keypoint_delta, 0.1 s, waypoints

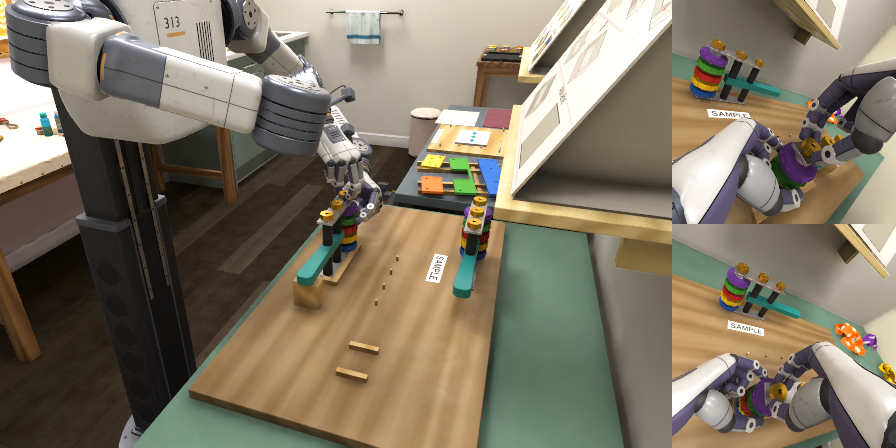R 13 407 919, 0 100 1, 63 0 -77, 18, tips 16 29 124, 24 63 125, 7 62 125, -10 42 58, -22 41 52. L 19 464 923, -54 34 -77, -82 0 57, 32, tips 15 -14 124, 15 -77 125, 6 -45 63, -10 -43 56, -22 -42 51. Base. Camera 567, 0 46 89, 100 1 0

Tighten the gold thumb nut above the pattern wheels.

R501500503493500505505500491t500496500i500504500m500504500r500500500l501500501 L500500500512500491488500508t500485498i501514498m500500500r500500500l501501501 B500500500
